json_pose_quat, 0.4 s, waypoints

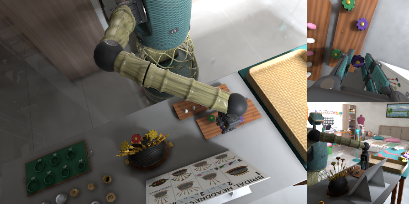R 837 -22 92, 1 4 -100, 100 1 1, 33. Base. Camera 1040 -317 1001, -44 4 -90, 35 93 -13
{"arm": {"position": [0.837, -0.022, 0.092], "rotation": [0.012, -0.702, -0.712, -0.016], "gripper": 0.033}, "base": [0.000, 0.000, 0.000]}

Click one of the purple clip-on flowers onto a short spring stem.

{"arm": {"position": [0.890, -0.129, 0.173], "rotation": [0.072, -0.698, -0.708, -0.076], "gripper": 0.000}}
